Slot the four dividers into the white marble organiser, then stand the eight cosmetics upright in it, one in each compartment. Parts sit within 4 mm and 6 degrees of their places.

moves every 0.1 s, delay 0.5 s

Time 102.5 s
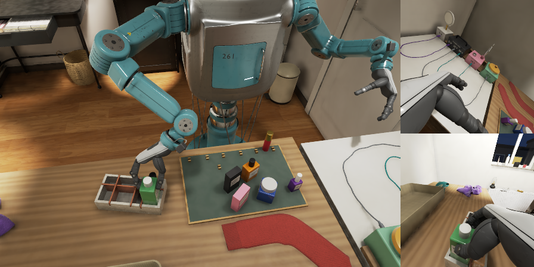C547 R463671352495583445400501509040t515518624i521573626m504574625e440594407 L647647419428541445431456557096t515512623i521394624m504394625e641650521

R500501500
hold
hold
R500500500t501514498i500491498m500496499
Rt500505500i500497500m500498500
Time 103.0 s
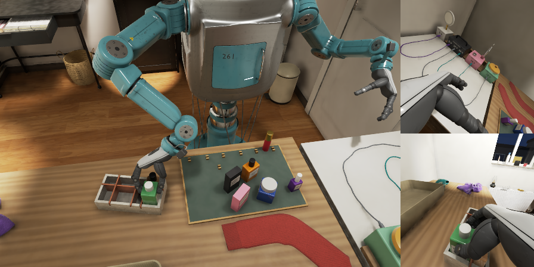C547 R463676352496583445400501509040t515518624i521573626m504574625e441597407 L647647419428541445431456557096t515512623i521394624m504394625e641650521

R500499500t500499500i500501500m500501500
Rt500499500i500502500
Rt500499500i500502500m500502500
R500498500t500498500i500502500m500502500
R500493500t501495500i500506500m500506500
R500487500t501490500i500511500m500511500
R501479500t501492500
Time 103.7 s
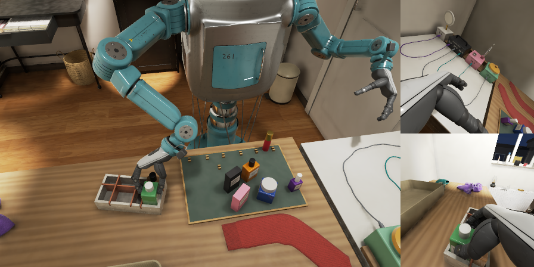C547 R463676352496583445400501509044t514516625i521575626m504575625e440598407 L647647419428541445431456557096t515512623i521394624m504394625e641650521

R504471501500499500500
R513466503500495501500t500499500
R523467506501492501500
R535478508501488500500
R544490509502485500500
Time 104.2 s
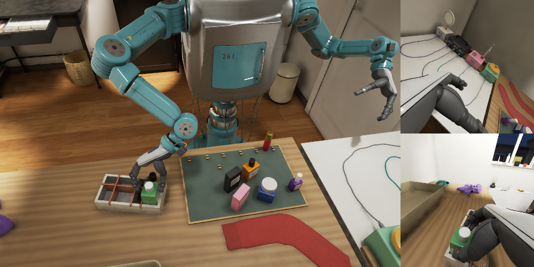C547 R463670352496583445400501509063t515507625i521585626m504586625e439595407 L647647419428541445431456557096t515512623i521394624m504394625e641650521

R547499510502484500500e522495490
R548503511502484500500
R548504511502484500500
R548504511502483501500
R548505511501483501500
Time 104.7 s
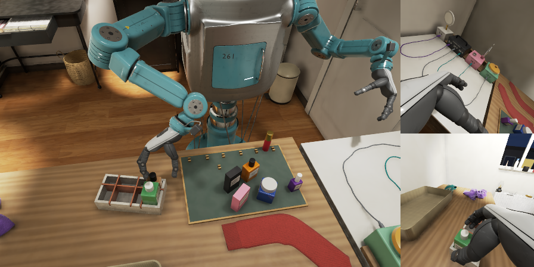C547 R478657355505584446400500492066t515506625i521587626m504587625e441588407 L647647419428541445431456557096t515512623i521394624m504394625e641650521

R548505510501484500500
R546504510502485500500
R543505509502485501500
R536507508501487501500e523502496
R529508506500490500500e521501498
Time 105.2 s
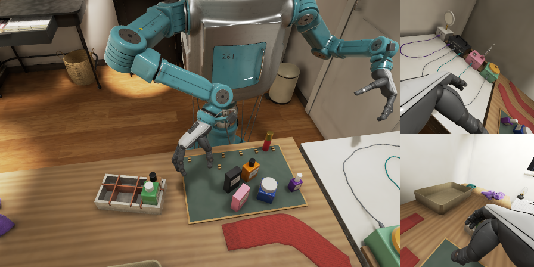C547 R504659361519586452407499462066t515506625i521587626m504587625e455588401 L647647419428541445431456557096t515512623i521394624m504394625e641650521

R519508504500493500500e515503499
R511508503501496500500
R505507502
hold
hold
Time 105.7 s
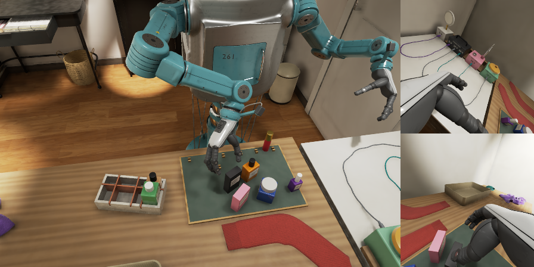C547 R527662366529587460420499440066t515506625i521587626m504587625e469589399 L647647419428541445431456557096t515512623i521394624m504394625e641650521

hold
hold
R499506499
R499513499
R499518500
R500518500500500499500
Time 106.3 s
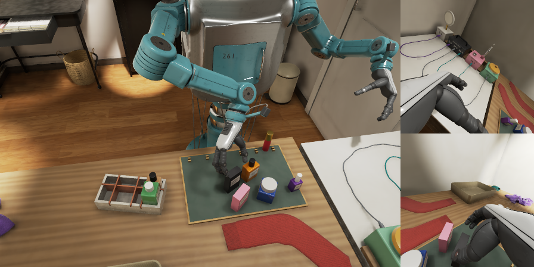C547 R529665367530587462421500438066t515506625i521587626m504587625e471590399 L647647419428541445431456557096t515512623i521394624m504394625e641649521

R500515500
R500511500
R500506500
hold
hold
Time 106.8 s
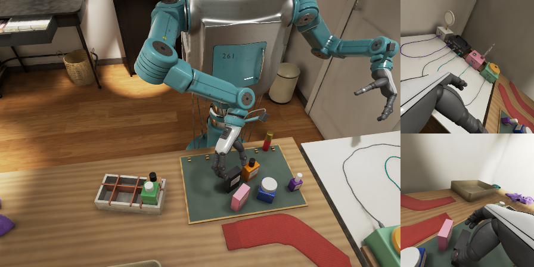C547 R528671367530587462421500438066t515506625i521587626m504587625e472595398 L647647419428541445431456557096t515512623i521394624m504394625e641649521

hold
Rt500504500i500496500m500495500
hold
Rt500504500i500496500m500495500
Rt500504500i500496500m500495500
Ri500496500m500495500
Rt500504500i500495500m500495500
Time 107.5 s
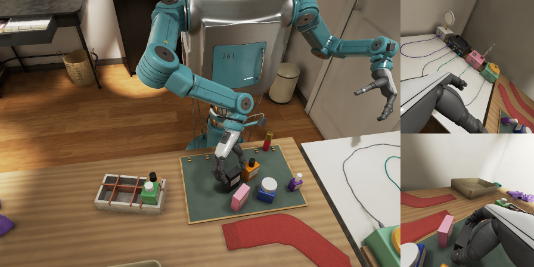C547 R528674367531587462421500438066t515506625i521587626m504587625e473597398 L647647419428541445431456557096t515512623i521394624m504394625e641649521

Rt500504500i500495500m500495500
Rt500499500i500495500m500499500
Rt500500499i500499500
Rt500505499i500498499m500499499
Rt500511499i500496499m500497499
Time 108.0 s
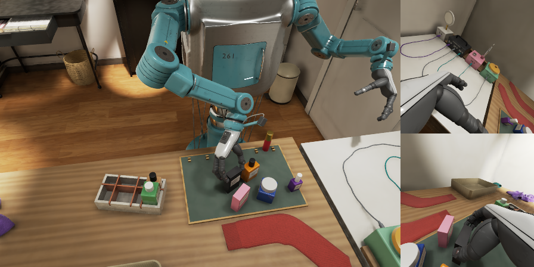C547 R528674367531587462421500438052t515512625i521580626m504579625e473597398 L647647419428541445431456557096t515512623i521394624m504394625e641649521

Rt500512499i500494499m500496499
R499496500
R497489500500499500500i500492499m500495499
R490481498500497500500
R481475496500495500500t501511499
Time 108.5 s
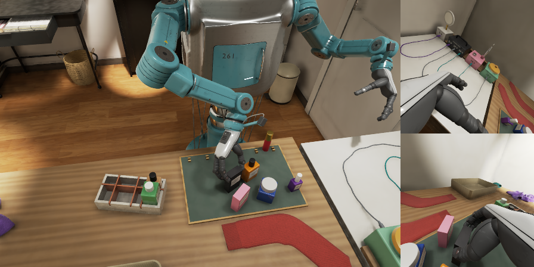C547 R528674367531587462421500438049t515513624i521577625m504577625e473597398 L647647419428541445431456557096t515512623i521394624m504394625e641649521

R471473494500491500500
R461473492500488500500
R454473491500486500500
R452474491500485500500
R451475491500485500500e430501541
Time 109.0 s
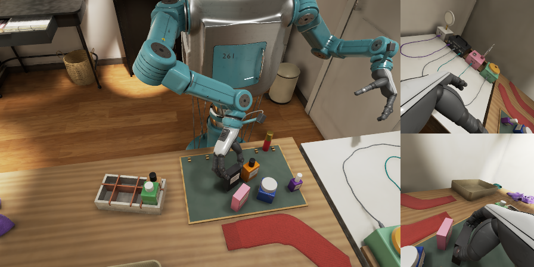C547 R524667366532587463424500435047t515514624i521576625m504576625e466591399 L647647419428541445431456557096t515512623i521394624m504394625e641649521

R451475490500486500500e433512547
R450475490500485500500e440515552
R450475490500485500500e452513551
R450475490500485501500
R450475490500485501500
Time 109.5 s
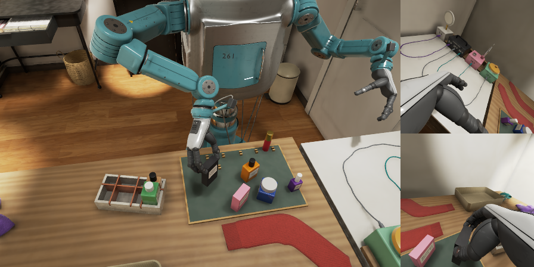C547 R504654362540587471440500420047t515514624i521576625m504576625e432583413 L647647419428541445431456557096t515512623i521394624m504394625e641649521

R450477489500485500500
R449479489499484500500
R453493491499485501500
R461515493500487501500
R474535495500491501500
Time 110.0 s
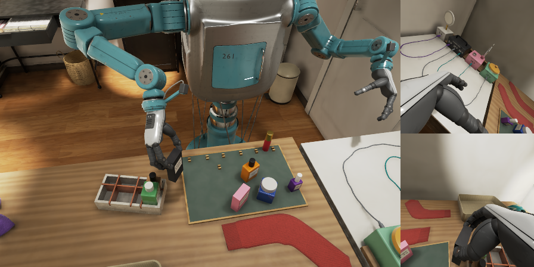C547 R477641357546587483464501407047t515514624i521576625m504576625e409589439 L647647419428541445431456557096t515512623i521394624m504394625e641649521

R488546497
R497546499
R501539500500500500500
R501529501
R500518501
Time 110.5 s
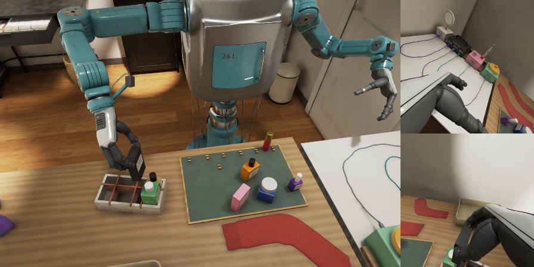C547 R454639353549587495489500401047t515514624i521576625m504576625e405594447 L647647419428541445431456557096t515512623i521394624m504394625e641649521

R500509500
R500505500
hold
R500501500
hold
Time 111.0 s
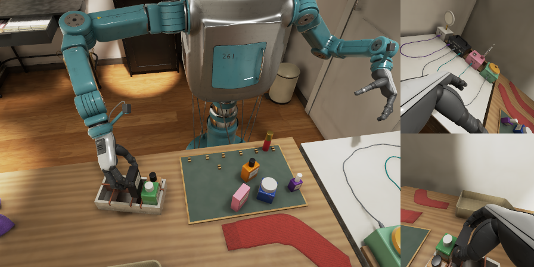C547 R452659352549587495490500400047t515514624i521576625m504576625e406596444 L647647419428541445431456557096t515512623i521394624m504394625e641649521

hold
hold
hold
R500503499500499501500
R500506497499498501500
R500509498t502511499i499493499
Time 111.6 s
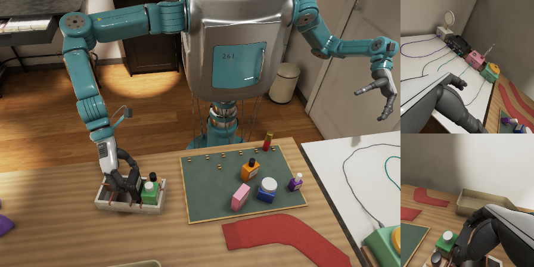C547 R452661352549587495490500400047t515514624i521576625m504576625e406596443 L647647419428541445431456557096t515512623i521394624m504394625e641649521

R500511500500499500500
R500513500
R500515500
R500516500
R500516500
R500513500
R500509500e501506498
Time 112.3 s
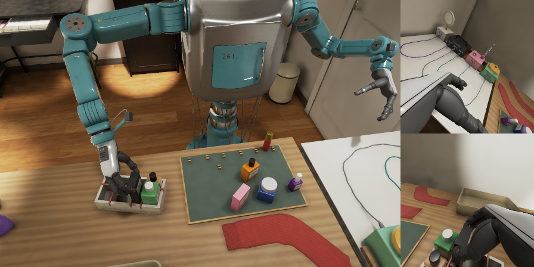C547 R452665352548588496493499400047t516514624i521576625m504576625e407597441 L647647419428541445431456557096t515512623i521394624m504394625e641649521

R500506500e500507500
R499504500
R499502500
R500501500t499511499
hold
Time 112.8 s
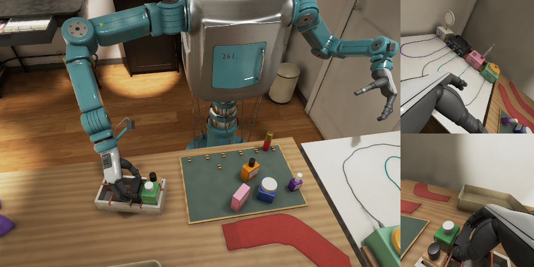C547 R452673352548587496493499400047t516514624i521576625m504576625e408599438 L647647419428541445431456557096t515512623i521394624m504394625e641650521

hold
R500500500t500508499i500495499m501497499
Rt500503500i500498500m500499500
R500499500t500499500i500501500m500501500
Rt500499500i500501500m500501500
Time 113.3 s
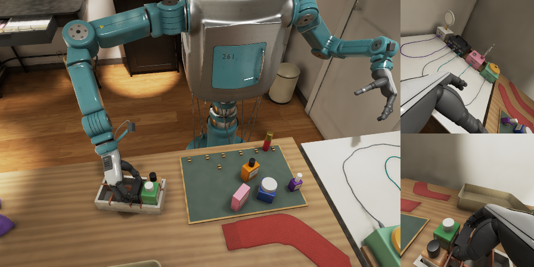C547 R452674352548588496493499400047t516514624i521576625m504576625e408600438 L647647419428541445431456557096t515512623i521394624m504394625e641650521

Rt500498500i500502500m500502500
R500499500t500498500i500502500m500503500
R500493500t500495500i500507500m500507500
R500486500i500507500m500507500
R502476500500499501500t499498500
R506469500500498502500
R517467501500494504500
R529470502500490507500
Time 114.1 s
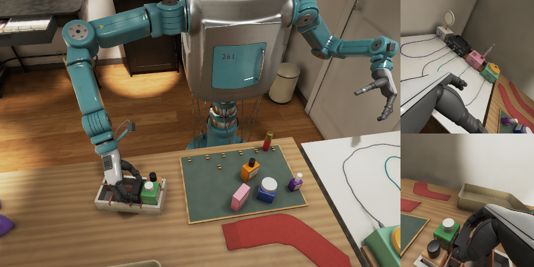C547 R452672352548588496493499400059t516509624i521582625m504582625e408600439 L647647419428541445431456557096t515512623i521394624m504394625e641650521

R539482502500487509500
R543495502500486510500
R544503503499485510500
R544504503498485510500e519491472
R544505504498486510500
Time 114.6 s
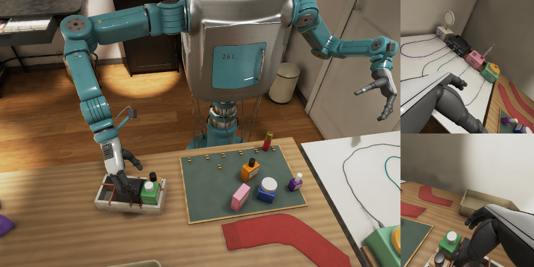C547 R459658352543590499501499400063t515507624i521585625m504585625e407597440 L647647419428541445431456557096t515512623i521394624m504394625e641650521

R544504503497486510500
R544505504496485510500
R543505504496485510500
R544506504496485509500
R544505504495485509500
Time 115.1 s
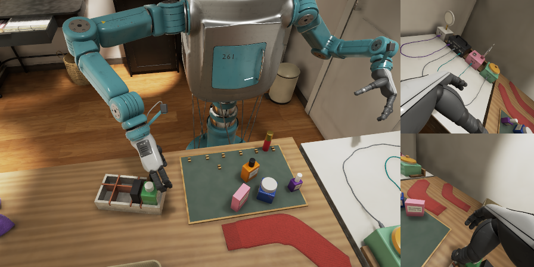C547 R484659354522597507530500405063t515508624i521585625m504585625e416593427 L647647419428541445431456557096t515512623i521394624m504394625e641650521

R543505505494486509500e533495477
R543505505494486509500
R543505505493485508500
R543506505493485507500
R543506505493485507500
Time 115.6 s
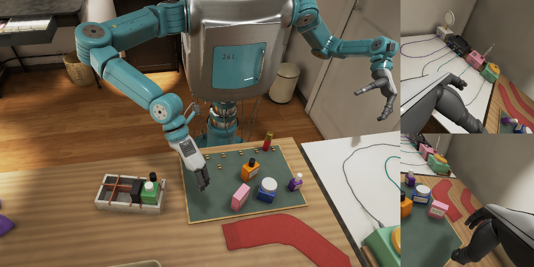C547 R504661356505600503553500415063t515508624i521585625m504585625e430591413 L647647419428541445431456557096t515512623i521394624m504394625e641650521

R543505505492486507500
R543505505492486507500
R542506505491485506500
R540506505491485505500
R538506505492486505500e536503495
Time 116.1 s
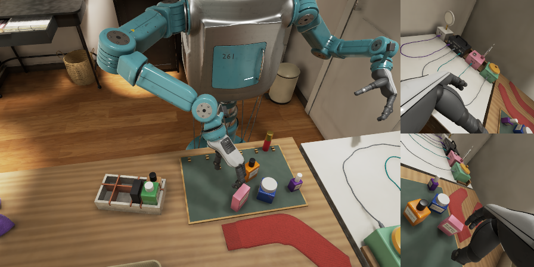C547 R526664358490599489574500433063t515508624i521585625m504585625e449590403 L647647419428541445431456557096t515512623i521394624m504394625e641650521

R533507505493489504500e531503497
R527509504493491502500e524505499
R518510503495494501500e515507500
R511510501497496501500e510508500
R505507500
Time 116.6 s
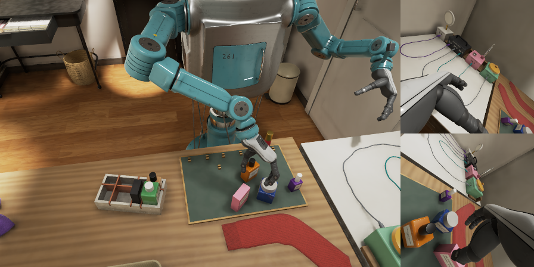C547 R548667360484594471589501454063t515508624i521585625m504585625e469592399 L647647419428541445431456557096t515512623i521394624m504394625e641650521

R501503500500499500500
hold
hold
R500505500
R500511499
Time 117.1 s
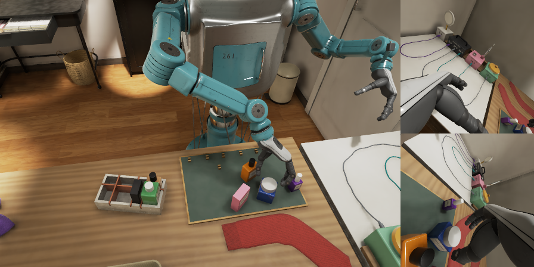C547 R557672361485591462593500464063t515508624i521585625m504585625e478595398 L647647419428541445431456557096t515512623i521394624m504394625e641649521

R500515499
R500515499
R500512500
R500509500
R500505500
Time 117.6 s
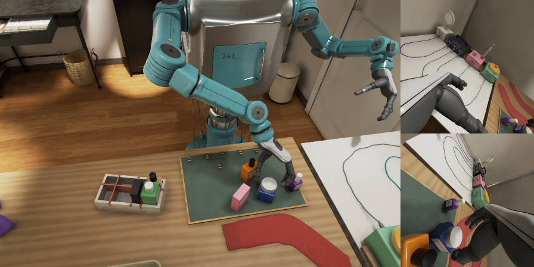C547 R557674361485591462593500464063t515508624i521585625m504585625e478596398 L647647419428541445431456557096t515512623i521394624m504394625e641649521

hold
hold
Rt501509500i500493500m500493500
Rt502513500i501492500m500494500
Ri501493500m500494500
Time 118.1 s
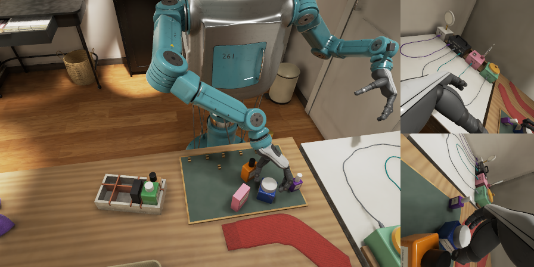C547 R557680361485591462593500464063t515508624i521585625m504585625e479601398 L647647419428541445431456557096t515512623i521394624m504394625e641649521

Ri500493500m500494500
Rt500505500i499494500m500494500
Rt501508500i499494500m500495500
Rt501510499i499493499m501494500
Ri500491499m501494500
Rt500510499m501493499
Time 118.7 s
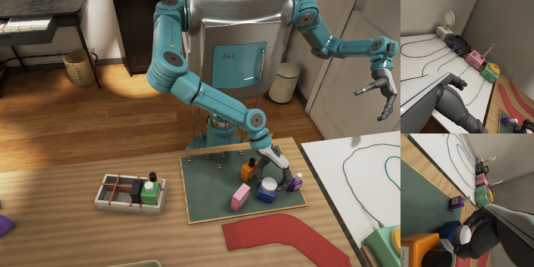C547 R557680361485591462593500464044t517518625i521577626m504577625e479601398 L647647419428541445431456557096t515512623i521394624m504394625e641649521

Rm501491498
Rt499511499i500491499
hold
R499500500
R499493500
R500484500
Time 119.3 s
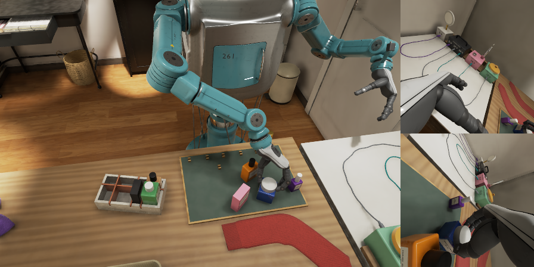C547 R557680361485591462593500464042t517518625i521575626m504575626e479601398 L647647419428541445431456557096t515512623i521394624m504394625e641649521

R501472499
R500464500
R495456500500502500500
R488453500501504500500
R474459498501508500500
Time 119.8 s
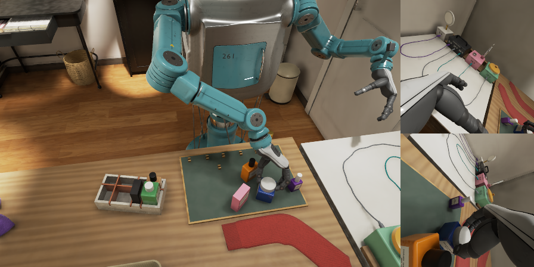C547 R557678361485591462593500464042t516516626i522573626m505573626e478598398 L647647419428541445431456557096t515512623i521394624m504394625e641650521

R461469497500512500500
R452481497500516500500
R449490497500517500500
R447494496500517500500
R447494495500518500500
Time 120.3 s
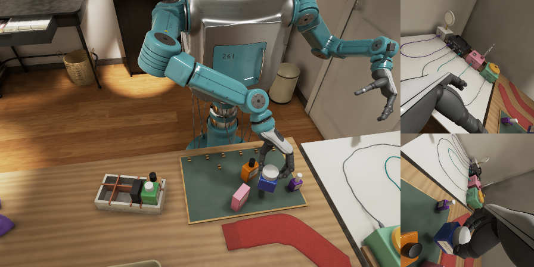C547 R554657361484592463592500460042t516516626i522573626m505573626e471584400 L647647419428541445431456557096t515512623i521394624m504394625e641649521

R447494496500518501500e468494512
R447494496500517501500e471495514
R447494496500517501500e471496515
R447494496501518500500
R447494496500518500500
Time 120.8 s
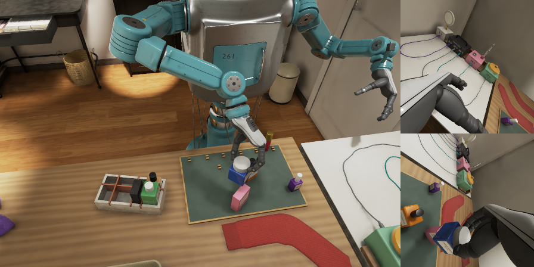C547 R527649359475592469576499436042t516516626i522573626m505573626e451580404 L647647419428541445431456557096t515512623i521394624m504394625e641649521

R447494496500517501500
R447494496500517501500
R447494495500517500500
R447494495500517500500
R446494496500517501500e482501518
